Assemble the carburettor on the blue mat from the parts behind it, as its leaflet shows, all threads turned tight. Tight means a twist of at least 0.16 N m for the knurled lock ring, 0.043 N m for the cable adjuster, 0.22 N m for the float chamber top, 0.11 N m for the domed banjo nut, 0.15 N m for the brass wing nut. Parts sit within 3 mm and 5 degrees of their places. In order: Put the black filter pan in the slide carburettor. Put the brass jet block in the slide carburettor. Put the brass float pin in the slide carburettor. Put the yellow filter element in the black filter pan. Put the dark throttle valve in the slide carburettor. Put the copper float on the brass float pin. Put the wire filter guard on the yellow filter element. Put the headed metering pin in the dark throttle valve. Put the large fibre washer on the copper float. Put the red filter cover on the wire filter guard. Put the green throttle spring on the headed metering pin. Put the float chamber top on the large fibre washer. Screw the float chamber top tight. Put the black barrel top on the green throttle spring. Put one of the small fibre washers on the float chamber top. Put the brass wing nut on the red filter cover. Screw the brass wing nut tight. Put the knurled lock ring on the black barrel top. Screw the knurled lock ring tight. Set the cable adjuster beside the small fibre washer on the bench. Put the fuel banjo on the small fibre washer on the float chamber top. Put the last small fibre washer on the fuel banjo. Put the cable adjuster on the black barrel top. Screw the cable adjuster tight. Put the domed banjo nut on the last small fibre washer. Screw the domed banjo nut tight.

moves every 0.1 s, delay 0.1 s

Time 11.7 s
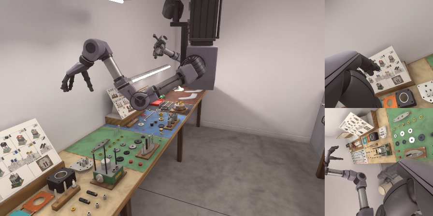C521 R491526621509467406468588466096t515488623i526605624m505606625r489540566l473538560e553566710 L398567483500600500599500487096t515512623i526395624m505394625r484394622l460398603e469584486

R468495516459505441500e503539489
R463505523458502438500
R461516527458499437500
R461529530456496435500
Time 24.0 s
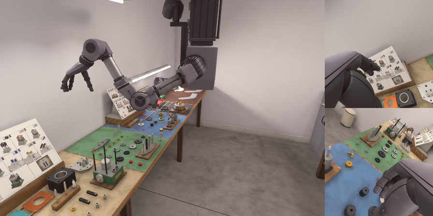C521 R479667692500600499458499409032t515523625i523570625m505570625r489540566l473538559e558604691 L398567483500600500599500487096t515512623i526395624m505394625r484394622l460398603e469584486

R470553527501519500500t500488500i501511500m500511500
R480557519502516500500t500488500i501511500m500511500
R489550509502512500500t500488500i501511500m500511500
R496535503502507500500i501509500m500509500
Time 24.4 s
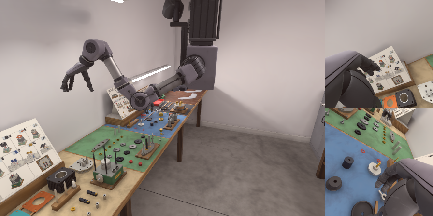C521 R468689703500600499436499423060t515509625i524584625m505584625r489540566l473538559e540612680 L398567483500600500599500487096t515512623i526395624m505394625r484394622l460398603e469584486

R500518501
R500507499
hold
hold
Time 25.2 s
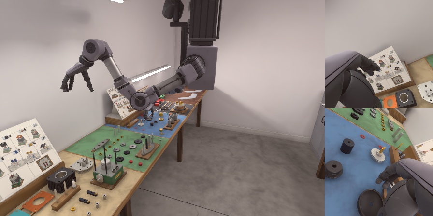C521 R467699704499600500433500426073t514502625i525591625m505591625r489540566l473538559e534613677 L398567483500600500599500487096t515512623i526395624m505394625r484394622l460398603e469584486

R500505500
R500502500
hold
Rt501501500i500498500m500498500
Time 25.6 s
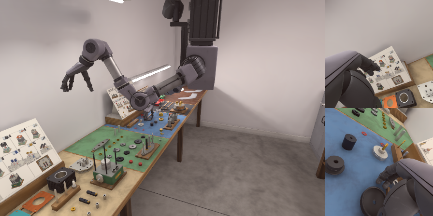C521 R467701703499600500433500426073t515502625i524591625m505591625r489540566l473538559e532613676 L398567483500600500599500487096t515512623i526395624m505394625r484394622l460398603e469583486

Rt500504500i500495500m500495500
hold
Rt500504500i500495500m500495500
Rt500504500i500495500m500495500
Rt500504500i500495500m500495500
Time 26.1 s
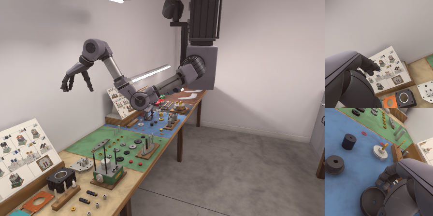C521 R467701704499600500433500426065t515505624i524585625m505586625r489540566l473538559e532613676 L398567483500600500599500487096t515512623i526395624m505394625r484394622l460398603e469584486

Rt500504500i500495500m500495500
Rt500505500i500495500m500495500
Ri500495500m500495500
Rt500505500i500495500m500495500
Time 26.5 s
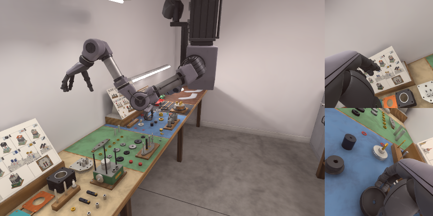C521 R467701704500600500433500426056t515509624i523580625m505580625r489540566l473538559e532613676 L398567483500600500599500487096t515512623i526395624m505394625r484394622l460398603e469583486

Rt500501500i500499500m500500501
Rt501505500i500498500m500499500r500500499
Rt501510499i500497499m500497499r500500497l500500498
Rt501513499i500495499m500495498
Rr500500497l500500497
Rt501513499i499493500m500493499r500500497
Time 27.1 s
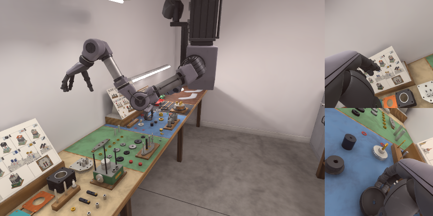C521 R467701704500600500433500426053t515510624i523579625m505578625r489540564l473538557e532613676 L398567483500600500599500487096t515512623i526395624m505394625r484394622l460398603e469584486

Rr500500497l500500498
Rm500494499r500500497l500500498
hold
R500499500t500513499r500501497l500501498
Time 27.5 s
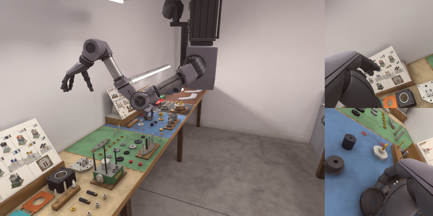C521 R467701704499600500433500426053t515510624i523578626m505578625r489540560l473538555e532613676 L398567483500600500599500487096t515512623i526395624m505394625r484394622l460398603e469583486

R501490500500499500500
R503479498500496500500
R510467492500491500500t501513499r500501498l500501498
R518459481500485500500
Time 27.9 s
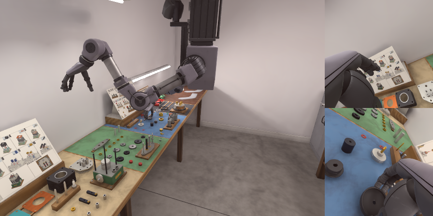C521 R468695703499600500436500423053t514510624i523578626m505578625r488541557l473539553e541613679 L398567483500600500599500487096t515512623i526395624m505394625r484394622l460398603e469583486

R530458470500479500500
R539463462499476500500
R545469456499473499500
R547474454499472499500
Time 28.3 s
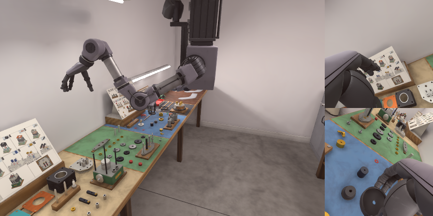C521 R481678689499600501462501407053t514510624i523578626m505578625r488542556l472540551e563608687 L398567483500600500599500487096t515512623i526395624m505394625r484394622l460398603e469583486

R548480452498472500500
R548484453498472500500
R548488453499472499500
R546492455499474499500
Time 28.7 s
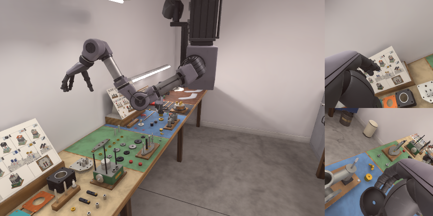C521 R501670669499600501503501400053t514510624i523578626m505578625r488542556l472540551e577601690 L398567483500600500599500487096t515512623i526395624m505394625r484394622l460398603e469583486

R536498465499480499500
R524502477499486499500
R511503488499492500500
R504501496
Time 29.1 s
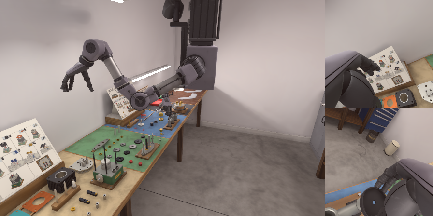C521 R515669656499600500529500404053t514510624i523578626m505578625r488542556l472540551e583605684 L398567483500600500599500487096t515512623i526395624m505394625r484394622l460398603e469583486

hold
hold
R500504499
R501508499
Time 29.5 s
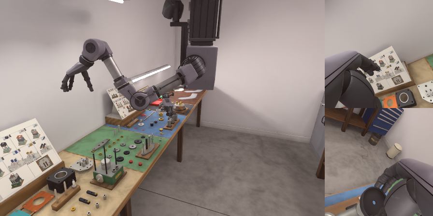C521 R515669655499600500530500405053t514510624i523578626m505578625r488542556l472540551e583606683 L398567483500600500599500487096t515512623i526395624m505394625r484394622l460398603e469583486

R501513499
R500516500t502513499r500501500l500501499
R500519500
R500520500
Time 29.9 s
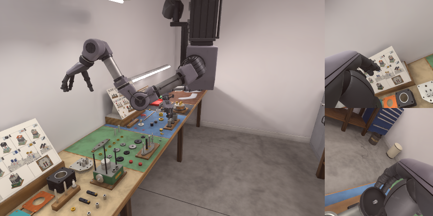C521 R516675655499600499530499405053t515510624i523578626m505578625r488542556l472540551e583612676 L398567483500600500599500487096t515512623i526395624m505394625r484394622l460398603e469584486

R500517500
R500513500
R500507501
hold
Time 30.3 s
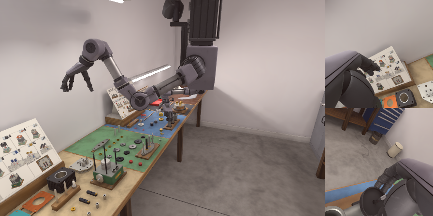C521 R516682655500600499530499405053t515510624i523578626m505578625r488543556l472541550e582616671 L398567483500600500599500487096t515512623i526395624m505394625r484394622l460398603e469584486

R500500500
hold
Rt501510499i500495499m500495499
Rt500503500i500498500m500498500
Rt500499500i500501500m500501500
hold
Ri500501500m500501500
Rt500499500i500501500m500501500
Rt500497500i500503500m500503500
Rt500496500i500503500m500503500
Rt500498500i500504500m500504500r500499502l500499502
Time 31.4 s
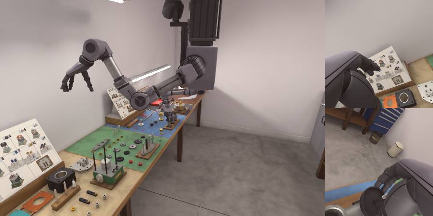C521 R516682655499600499530500405060t515506624i524582626m505582625r488543556l472541550e582616671 L398567483500600500599500487096t515512623i526395624m505394625r484394622l460398603e469583486

Rt500501500r500499505l500499504
R500499500t500503500r500497506l500499504
R500492500r500498506l500499505
R500483500r500499505l500499504
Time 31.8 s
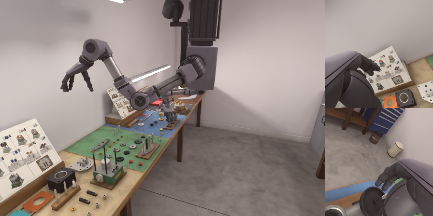C521 R516681655499600499530500405061t515508624i524584626m505584625r489540562l473539555e583615672 L398567483500600500599500487096t515512623i526395624m505394625r484394622l460398603e469583486

R500472501t500501500l500499504
R499466499500503499500t500502500i500499500m500498500r500500502l500499503
R492477494500517499500t500506500i500496500m500495500
R484496487500533500500t500509500i499492500r500500501
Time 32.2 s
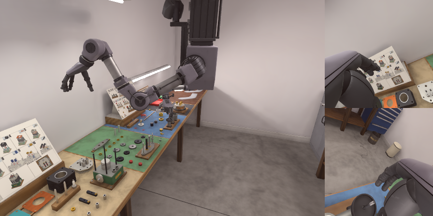C521 R514669654500600500520500402058t515510624i524583626m505582625r489540566l473538559e584605683 L398567483500600500599500487096t515512623i526395624m505394625r484394622l460398603e469583486

R478509482500545500500t500505500i500496500m500495500
R476516480499550500500t500504500i500495500m500495500
R476521481499552501500t500503500i500496500m500495500
R477526482500551501500t500499500i500499500m500499500
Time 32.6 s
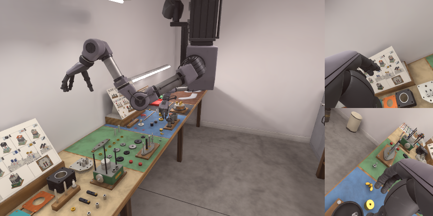C521 R504675647501600499452500412044t515517624i523576626m505576625r489540566l473538560e592611671 L398567483500600500599500487096t515512623i526395624m505394625r484394622l460398603e469584486

R481534484501550500500t500504500i500497500m500498500r500500499l500500499
R483539486501548500500t500501500i500499500m500499500r500500499l500499500
R490536491501537501500i500498500r500501500
R495528496501524501500t500501500r500500501
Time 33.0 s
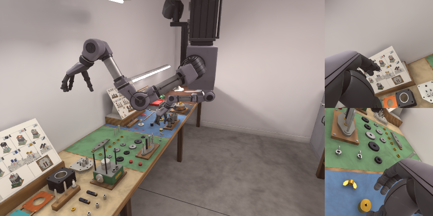C521 R497689641500600499408500460041t515518624i523574626m505574625r489540565l473537560e595623637 L398567483500600500599500487096t515512623i526395624m505394625r484394622l460398603e469584486

R499517499501512500500
Rl500501500
R500501500501501500500i500501500
hold
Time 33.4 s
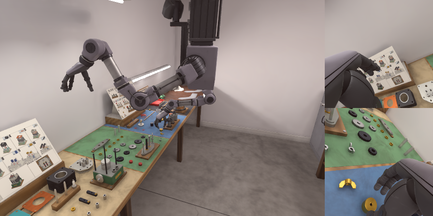C521 R497694641500600500405500470040t515519624i523574626m505574625r489540566l473538560e594624631 L398567483500600500599500487096t515512623i526395624m505394625r484394622l460398603e469584486

hold
R500508500
R500515499
R499515499
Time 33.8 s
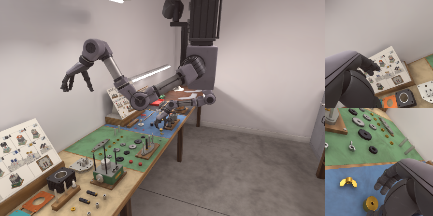C521 R497697641500600500405500470040t515519624i523575626m505574625r489540566l473538560e594625630 L398567483500600500599500487096t515512623i526395624m505394625r484394622l460398603e469584486

R500511500
hold
hold
R499500500
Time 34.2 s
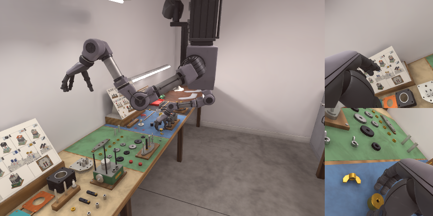C521 R497700641500600500405500470040t515519624i523575626m505574625r489540566l473538560e593625630 L398567483500600500599500487096t515512623i526395624m505394625r484394622l460398603e469583486

Rt500503500i500495500m500497500
Rt500505500i499494500m500495500
Ri499494500m500495500
Rt500504500i499493500m500495500
Rt500504500i499493500m500495500
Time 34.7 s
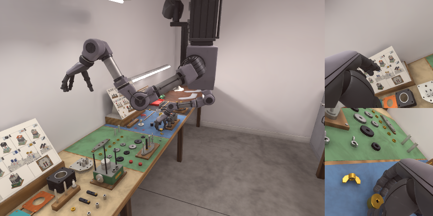C521 R497700641500600500405500470029t515524624i522567626m505568625r489540566l473538560e592625630 L398567483500600500599500487096t515512623i526395624m505394625r484394622l460398603e469583486

Rt500504500i499493499m500495500
Rt500504500i499493499m500495500
Rt500499500i500498500m500495500
Rt500502500m500499500
Rt501507498i500497499m500499499r500500499l500500499
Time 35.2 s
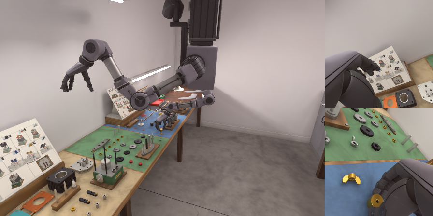C521 R497700641500600500405500470023t515524625i522562626m505563626r489540566l473538560e592625630 L398567483500600500599500487096t515512623i526395624m505394625r484394622l460398603e469583486

Rt501513497i500495498m500498498r500500497l500500497
Rt501510497
Rt501509498r500500497
Rm500496499r500500497l500500498
Rt501508499r500500497l500500498
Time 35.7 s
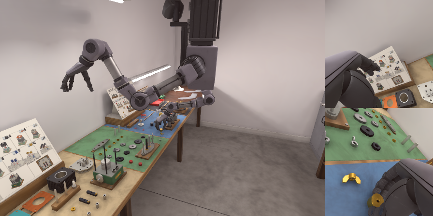C521 R497700641500600500405500470021t515527624i522562626m505564625r489540562l473538556e592625630 L398567483500600500599500487096t515512623i526395624m505394625r484394622l460398603e469583486

hold
Rm500497499r500500497l500500498
R500495500500498500500
R500487500500496500500r500501497l500501498
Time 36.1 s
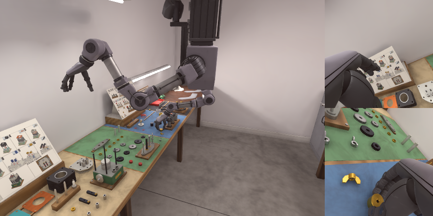C521 R497699641500600500405500469021t515527625i522562625m505563625r489540559l473538554e593625630 L398567483500600500599500487096t515512623i526395624m505394625r484394622l460398603e469583486

R502476503500492501500
R504466506500486500500
R509460512500478500500t501510498m500496499r500501499l500501498
R513458518500470500500t501511497i499494498m500496498
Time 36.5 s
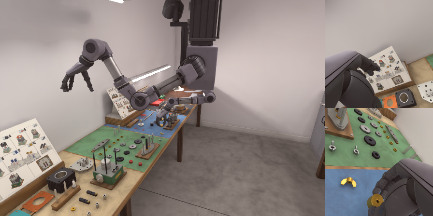C521 R499686643499600500413500451021t515527625i522562625m505563625r488541557l473539552e596621644 L398567483500600500599500487096t515512623i526395624m505394625r484394622l460398603e469583486

R519459524500465500500t501512497i499493498m500495498r500501499
R522466527499463499500r500501499l500501499
R524475529499462499500
R527483534499460499500
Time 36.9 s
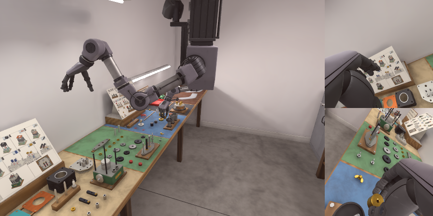C521 R508672654500600501451500413021t515527624i522562625m505563625r488543556l472540551e593596687 L398567483500600500599500487096t515512623i526395624m505394625r484394622l460398603e469583486

R529489538499458499500
R529495539499457500500
R528503537499458500500
R522510527500468499500
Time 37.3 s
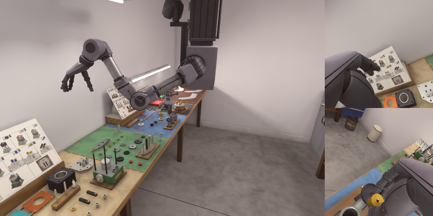C521 R520670669499600500510500401021t515527624i522562625m505563625r488543556l472540550e580576704 L398567483500600500599500487096t515512623i526395624m505394625r484394622l460398603e469583486

R514513517500478499500
R506511508500489499500
hold
hold
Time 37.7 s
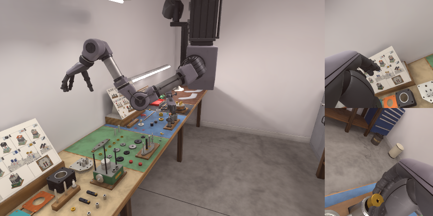C521 R524674674500600499530499405021t515527624i522562625m505563625r488543556l472540550e582585699 L398567483500600500599500487096t515512623i526395624m505394625r484394622l460398603e469583486

hold
R500503500
R500506501
R499507500
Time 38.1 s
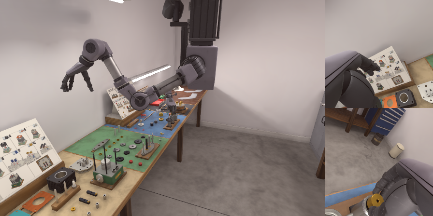C521 R524675674500600500530500405021t515527624i522562625m505563625r488543556l472540550e583588697 L398567483500600500599500487096t515512623i526395624m505394625r484394622l460398603e469584486

R499506500500499500500
R500504500
hold
hold
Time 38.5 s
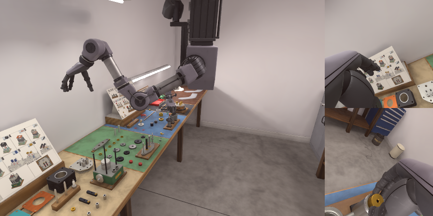C521 R523676674500600499531499405021t514527624i522562625m505563625r488543556l472540550e583591695 L398567483500600500599500487096t515512623i526395624m505394625r484394622l460398603e469583486

Rt502509498i500495499m500496499
Rt501503500i500498500m500499500
Rt500499500i500501500m500501500
hold
Ri500501500m500501500
